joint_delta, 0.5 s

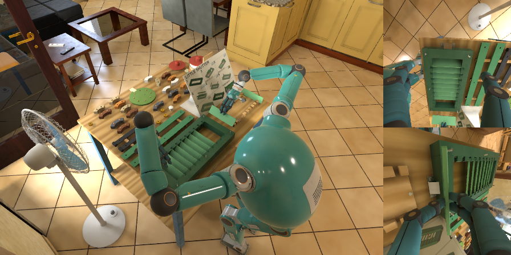R joints 142 118 -108 135 129 -55 -50, 380 -216 114, 12 64 -76, 8 76 65, 2, tips 0 -10 145, 12 9 146, -12 9 147. L joints 151 96 -90 104 -58 106 38, 437 315 244, -2 -10 -99, 99 -11 -1, 126, tips 0 75 145, 12 -74 147, -12 -74 147. Torso joints 336. Base. Camera -60 744 1122, 39 -55 -74, -82 -57 0

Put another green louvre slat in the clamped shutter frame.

R444388474547485727537498t500525486i500480490m500479489 L500500500500500500500500 B500500500
